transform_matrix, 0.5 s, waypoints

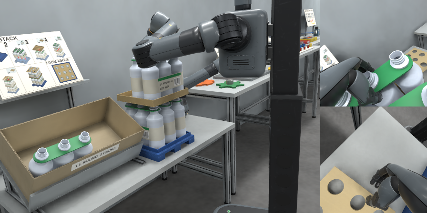R 520 -503 71, 66 -26 -71, -66 26 -71, 32, tips 17 23 124, 26 71 125, 6 71 125, -13 40 67. L 535 -145 486, 5 -6 -100, -93 37 -7, 38, tips 17 -16 123, 26 -73 124, 6 -69 124, -15 -73 121. Base. Camera -71 1255 669, 36 -89 -28, -93 -35 -9
right matrix: -0.365 -0.660 0.657 0.520 -0.931 0.255 -0.260 -0.503 0.004 -0.707 -0.707 0.071; gripper: 0.032; thumb: 0.017 0.023 0.124; index: 0.026 0.071 0.125; middle: 0.006 0.071 0.125; ring: -0.013 0.040 0.067
left matrix: -0.375 -0.925 0.055 0.535 -0.926 0.372 -0.057 -0.145 0.033 -0.072 -0.997 0.486; gripper: 0.038; thumb: 0.017 -0.016 0.123; index: 0.026 -0.073 0.124; middle: 0.006 -0.069 0.124; ring: -0.015 -0.073 0.121
base: 0.000 0.000 0.000

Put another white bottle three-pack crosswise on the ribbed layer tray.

right matrix: -0.365 -0.659 0.657 0.520 -0.931 0.260 -0.256 -0.503 -0.002 -0.706 -0.709 0.070; gripper: 0.031; index: 0.025 0.071 0.125; ring: -0.013 0.041 0.066
left matrix: -0.375 -0.925 0.053 0.535 -0.926 0.372 -0.060 -0.145 0.035 -0.072 -0.997 0.484; gripper: 0.037
base: -0.001 0.000 0.000
